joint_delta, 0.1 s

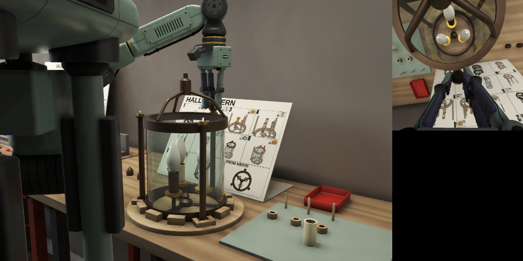R joints -14 116 65 88 62 113 135, 593 -275 273, 0 0 -100, 66 75 0, 23. Torso joints 609. Base. Camera -378 -348 367, 98 12 -18, 12 -99 0

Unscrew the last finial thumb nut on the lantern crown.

R478544540500460458235495 B500500500
